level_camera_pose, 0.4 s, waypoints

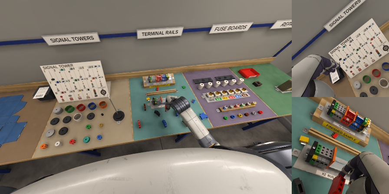R 150 612 355, -7 100 1, 7 0 100, 30, tips 15 14 125, 14 74 126, 6 44 66, -10 41 58, -21 41 53. L -549 180 177, 0 100 0, 15 0 -99, 96, tips 15 12 123, 21 -106 124, 4 -106 125, -13 -107 122, -28 -104 102. Base. Head -9 54. Camera 702, 0 81 58, 100 0 0
R538653339493600501507500600030t500500500i500500500m500500500r500500500l500500500 L363545294500600500515500401096t500500500i500500500m500500500r500500500l500500500 B500500500 E500500

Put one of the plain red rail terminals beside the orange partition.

R536652360493600499486500599016t500513499i502488498m500500498r499501498l500500499 E501500
